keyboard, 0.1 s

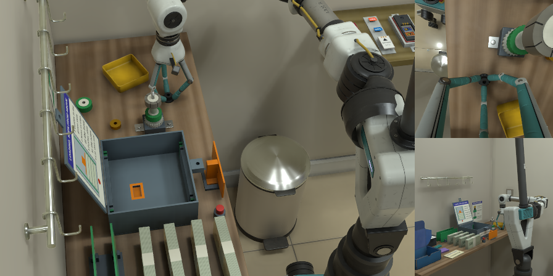R -59 1260 1203, 0 100 0, -97 0 25, 20, tips 0 -15 199, 15 9 199, -14 9 199. Base. Camera 1276, 3 77 64, 100 -4 0

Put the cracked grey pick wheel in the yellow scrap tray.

> r14 s1 j1 z2
